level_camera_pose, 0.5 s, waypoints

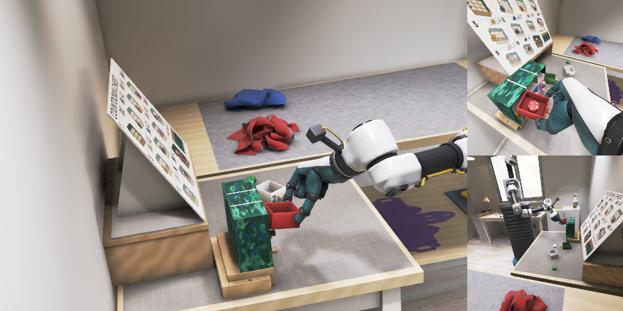R 45 631 1164, -54 83 -16, -30 -1 96, 28, tips 13 17 124, 15 75 125, 6 44 63, -10 42 56, -22 41 51. Base. Camera 772, -5 40 92, 99 11 0
R511658541446583484470499596028t500500500i500500500m500500500r500500500l500500500 B500500500

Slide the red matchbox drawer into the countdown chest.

R507655538460591495484499599013t503516497i501485497r500501499l500501499
